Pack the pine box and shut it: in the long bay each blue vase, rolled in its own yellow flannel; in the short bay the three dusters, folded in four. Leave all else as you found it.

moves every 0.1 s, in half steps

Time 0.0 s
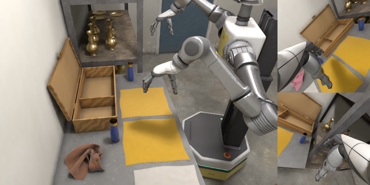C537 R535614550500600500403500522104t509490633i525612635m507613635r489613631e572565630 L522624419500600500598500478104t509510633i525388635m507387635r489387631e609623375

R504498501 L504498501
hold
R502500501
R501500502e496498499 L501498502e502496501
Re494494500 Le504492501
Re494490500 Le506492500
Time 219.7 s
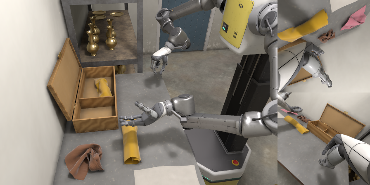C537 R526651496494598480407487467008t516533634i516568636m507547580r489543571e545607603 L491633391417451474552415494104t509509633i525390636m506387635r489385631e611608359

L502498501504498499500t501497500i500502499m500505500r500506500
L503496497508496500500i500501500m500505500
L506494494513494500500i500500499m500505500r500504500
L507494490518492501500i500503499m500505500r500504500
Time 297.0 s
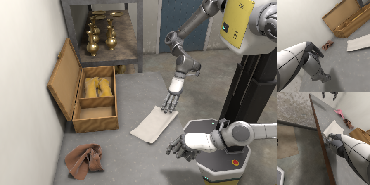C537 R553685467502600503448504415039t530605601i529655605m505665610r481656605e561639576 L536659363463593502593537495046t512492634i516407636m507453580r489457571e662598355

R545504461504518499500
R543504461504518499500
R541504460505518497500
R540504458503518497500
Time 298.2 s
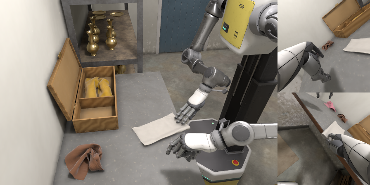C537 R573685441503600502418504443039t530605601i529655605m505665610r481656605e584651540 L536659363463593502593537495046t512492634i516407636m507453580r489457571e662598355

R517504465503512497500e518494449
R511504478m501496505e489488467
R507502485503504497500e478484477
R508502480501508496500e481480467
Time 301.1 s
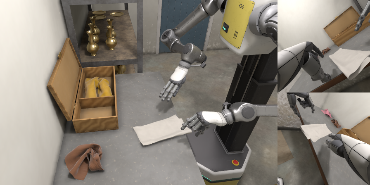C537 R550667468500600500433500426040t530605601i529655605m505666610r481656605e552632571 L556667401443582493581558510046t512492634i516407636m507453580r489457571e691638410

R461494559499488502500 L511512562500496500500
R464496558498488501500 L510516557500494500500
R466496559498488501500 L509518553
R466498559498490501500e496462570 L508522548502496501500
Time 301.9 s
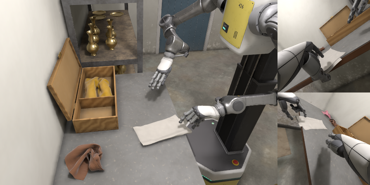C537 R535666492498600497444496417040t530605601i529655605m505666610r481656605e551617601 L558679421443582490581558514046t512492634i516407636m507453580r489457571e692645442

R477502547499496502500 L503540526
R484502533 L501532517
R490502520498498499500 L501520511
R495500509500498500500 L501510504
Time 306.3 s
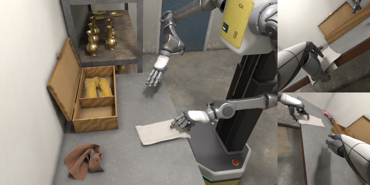C537 R531667498498600496446496416040t530605601i529655605m505666610r481656605e553613609 L549685420444582490581557514046t512492634i516406635m507453580r489457571e682650443

hold
L502498499t500501500i500502500
L504496499t500498500i500505500
L506494500t500497500i500506500
L508494500i500506500
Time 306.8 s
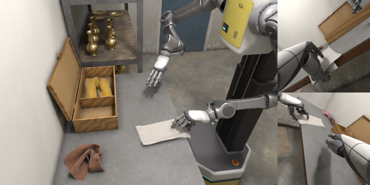C537 R531667498498600496446496416040t530605601i529655605m505666610r481656605e553613609 L549685420443582490581557514044t512492634i516409635m507453580r489457571e682650443

L506494500t500497500i500505500
L506494500i500505500
L506494500t500498500i500505500
L506496500t500498500i500505500
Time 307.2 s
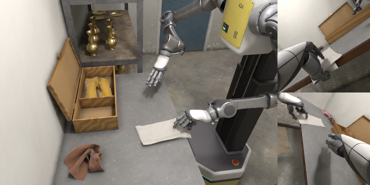C537 R531667498498600496446496416040t530605601i529655605m505666610r481656605e553613609 L550683420443582490581557514037t512488634i516417635m507453580r489457571e683650443

L506496500i500505500
L506494500t500498500i500505500
L506494500t500497500i500505500
L506494500t501497500i500505500
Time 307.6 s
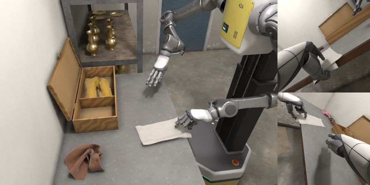C537 R531667498498600496446496416040t530605601i529655605m505666610r481656605e553613609 L551683420444582490581557514032t513486634i516422635m507453580r489457571e685649442

L506494500t501496500i500505500
L506494500t501496500i500505500
L506494500t501495500i500505500
L506496500t501495500i500505500
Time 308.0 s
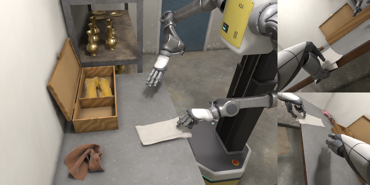C537 R531667498498600496446496416040t530605601i529655605m505666610r481656605e553613609 L552682420443582490581557514025t513481634i516428635m507453580r489457571e686648442

L506496500t501495500i500505500
L507496498t501495500i500505500
L509498498t501495500i500505500
L506500500t501495500i501505500
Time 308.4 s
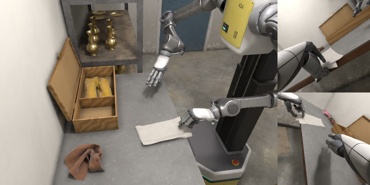C537 R531667498498600496446496416040t530605601i529655605m505666610r481656605e553613609 L553681419444582490581557514016t514475634i517434636m507453580r489457571e687648442

L506502500t501495500i501505500
L506502500t501495500i501505500
L506502500t501495500i500505500
L506502500t501495500i500505500
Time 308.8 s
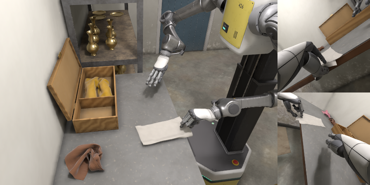C537 R531667498498600496446496416040t530605601i529655605m505666610r481656605e553613609 L554682420443582490581557514008t515470634i518439636m507453580r489457571e688647443

L506504500t501495500i501506500
L506504500t501495500i501507499
Lt501495500i501504499
Lt501495500
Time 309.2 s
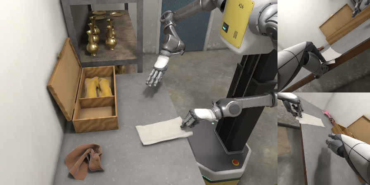C537 R531667498498600496446496416040t530605601i529655605m505666610r481656605e553613609 L555682420443582490580558514002t516464634i517440637m507453580r489457571e688647443

Lt501495500
Lt501495500i500503499
Lt501494500
Lt501494500
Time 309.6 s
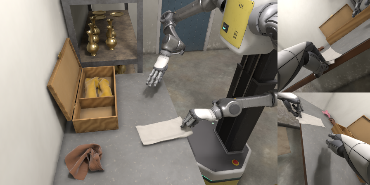C537 R531667498498600496446496416040t530605601i529655605m505666610r481656605e553613609 L555682420443581490580558514000t517461635i517441637m507453580r489457571e688647443

L504504499t501493499
L502500499t501495499i501506499
Lt502487496i503515495m500500499r500500498
L502498499t502479492i504523491m500500496r500500497
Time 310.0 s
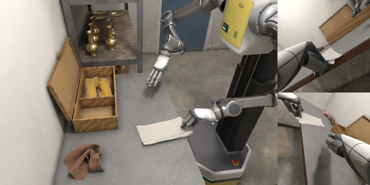C537 R531667498498600496446496416040t530605601i529655605m505666610r481656605e553613609 L555681420443582490580558514000t517458635i518441637m507453580r489457571e688647443

Lt503476490i505527488r500500497
L502500501t502477490m500500497r500500497
Lt502477491m500500497r500500497
Lt503477491m500500497r500500497
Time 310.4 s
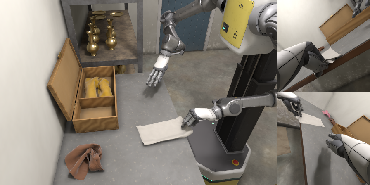C537 R531667498498600496446496416040t530605601i529655605m505666610r481656605e553613609 L555681420443582490580558514000t517457635i517442636m507453575r489457567e688647443

Lt503477491m500500497r500500497
Lt502477491m500500497r500499497
L502498499t502477491m500500497r500499497
L504494499t502477491m500500497r500499497
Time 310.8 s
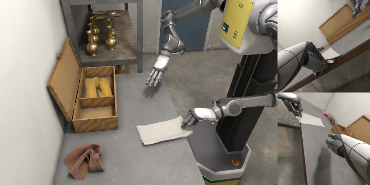C537 R531667498498600496446496416040t530605601i529655605m505666610r481656605e553613609 L555681420443582490580558514000t517457635i517442636m507453571r489456563e688647443

L509488498501500498500t502478491m500500497r500499498
L513478498t503478491i505526489m500499498r500499498
L518470497501502496500t503477491m500499498r500498499
L524466497502502494500t503477491
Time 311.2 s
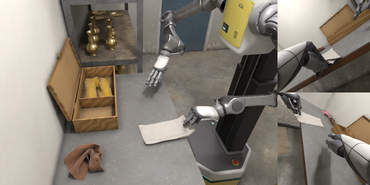C537 R531667498498600496446496416040t530605601i529655605m505666610r481656605e553613609 L558677419445583491582556514000t517457635i518442636m507452568r489454561e691645439

L531468495502502494500t503477491m500499499
L539470495502502492500t503477491
L537472495501502490500t503477491
L525472495502502488500t503477491
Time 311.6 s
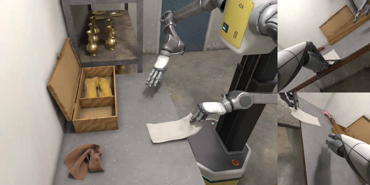C537 R531667498498600496446496416040t530605601i529655605m505666610r481656605e553613609 L564671418449586492585552514000t517457635i518442636m507451568r489453561e698639430

L504468495502504486500t503477491
L481464494503504482500t503477491
L467464492502502480500t503477491
L462470495502502480500t503477491e418518406
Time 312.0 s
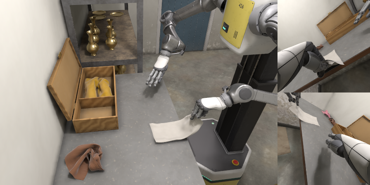C537 R531667498498600496446496416040t530605601i529655605m505666610r481656605e553613609 L562664417461592495591540513000t517457635i518442636m507451567r489453561e691640413

L460476494503502478500t503477491e408516416
L458480494503500478500t503477491e397516425
L456482495503500478500t503477491e392514436
L454486494503500476500t503477491
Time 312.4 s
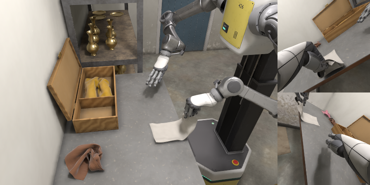C537 R531667498498600496446496416040t530605601i529655605m505666610r481656605e553613609 L554660416476597497596524513000t517457635i518442636m507451567r489453561e671643397

L452488494503500476500t503477491
L452492494501500475500t503477491
L452496494501500475500t503477491
L452502494504500474500t503477491
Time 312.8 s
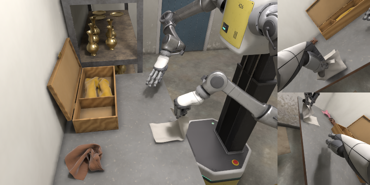C537 R531667497498600496446496416040t530605601i529655605m505666610r481656605e553613609 L544659414494600499599506513000t517457635i518442636m507451567r489453561e648644388

L452506494504500474500t503477491
L454508494502500473500t503477491
L456510495502500473500t503477491
L457514495503500476500t503477491
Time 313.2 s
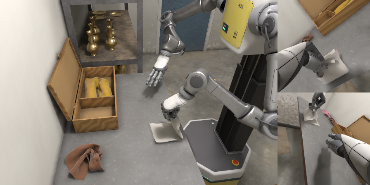C537 R531667497498600496446496416040t530605601i529655605m505666610r481656605e553613609 L534662413515599502598485513000t517457635i518442636m507451567r489453561e627642384

L462518495504500478500t503477491
L468520495503500482500t503477491
L474518496500500485500t503477491
L482512499501500490500t503477491
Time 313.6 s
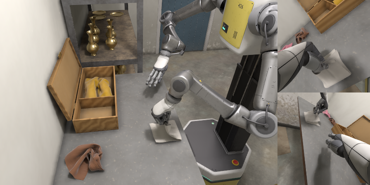C537 R531667497498600496446496416040t530605601i529655605m505666610r481656605e553613609 L527666412529596504595471512000t517457635i518442636m507451567r489453561e615640385

L492506500502500494500t503477491
Lt503477491
L501498502t503477491
Lt503477491
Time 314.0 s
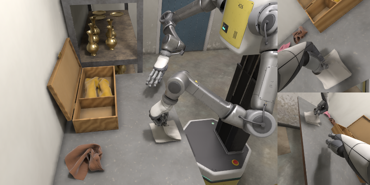C537 R531667498498600496446496416040t530605601i529655605m505666610r481656605e553613609 L526667412532595505594468512000t517457635i518442636m507451567r489453561e613640385

Lt503477491
Lt503477491
Lt503477491
L500500500t503477491
L498502499498500499500t503477491
L492506498499500498500t503477491
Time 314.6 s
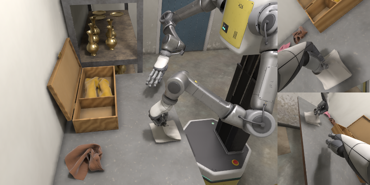C537 R531667498498600496446496416040t530605601i529655605m505666610r481656605e553613609 L526667411532595504594468512000t517457635i518442636m507451567r489453561e613640385

L483512495500500494500t503477491
L476518495502500492500t503477491
L476524495502500492500t503477491
L480526496500500494500t503477491
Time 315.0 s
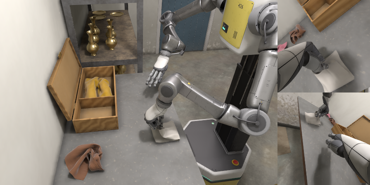C537 R531667498498600496446496416040t530605601i529655605m505666610r481656605e553613609 L521671410537593505592463512000t517457635i518442636m507451567r489453561e608639387

L484526497t503477491
L486526498t503477491
L492520500t503477491
L496512501t503477491
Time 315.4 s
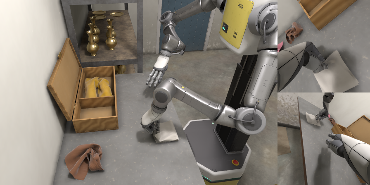C537 R531667498498600496446496416040t530605601i529655605m505666610r481656605e553613609 L518677410538592505591461512000t517457635i518443636m507451567r489453561e605639388

Lt503477491
L502500501t503477491
Lt503477491
Lt503477491
Lt503477491
Lt502480492i504522491m500500501
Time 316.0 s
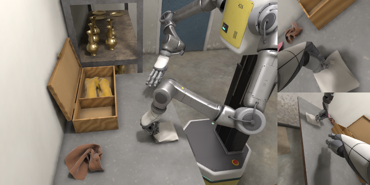C537 R531667498498600496446496416040t530605601i529655605m505666610r481656605e553613609 L518678410538592505592462512000t517457635i518442636m507451567r489453561e606639388

Lt500494496i502507496m500501505r500502504
Lt497512499i499487499m500502508r500501507
Lt497520499i499479499m500503510r500503509
Lt496522500i498478499m500502505r500502507
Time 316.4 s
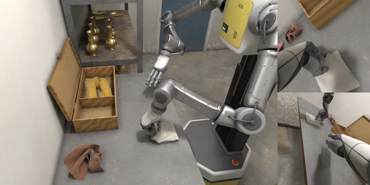C537 R531667498498600496446496416040t530605601i529655605m505666610r481656605e553613609 L518678410538592505592462512013t515470634i517429635m507454577r489456568e606639388

Lt498513500i499487500m500501504
Lt499504500i499496500m500499502r500500502
Lm500499503
Lt500499500i499498501
L502498501
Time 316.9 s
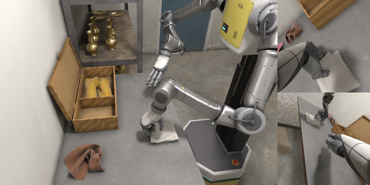C537 R531667498498600496446496416040t530605601i529655605m505666610r481656605e553613609 L518678410538592505592462512024t514478634i516422635m507453580r489457571e605639388

L502496501
L502496501
L500494500
L498494501
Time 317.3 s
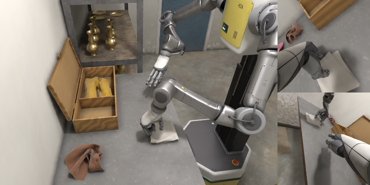C537 R531667498498600496446496416040t530605601i529655605m505666610r481656605e553613609 L518677410538592505592462512025t514478634i516420636m507453580r489457571e605639388

L494496500
L492496500i500501500
L492496500499500502500
L494496500501500504500
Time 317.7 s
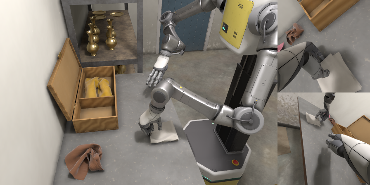C537 R531667498498600496446496416040t530605601i529655605m505666610r481656605e553613609 L515677409537593505592462512025t514478634i516421636m507453580r489457571e604638388

L492496500499500510500
L488494498497500516500
L488492498498500520500
L492490500497500524500
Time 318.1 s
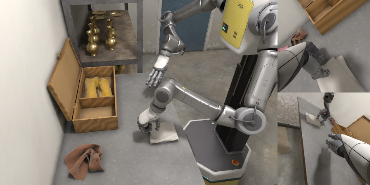C537 R531667498498600496446496416040t530605601i529655605m505666610r481656605e553613609 L512676409526597504596474512025t514478634i516421636m507453581r489457571e606639388

L496486501497500524500
L500482500498500520500
L502478501497500516500
L502474501497500516500
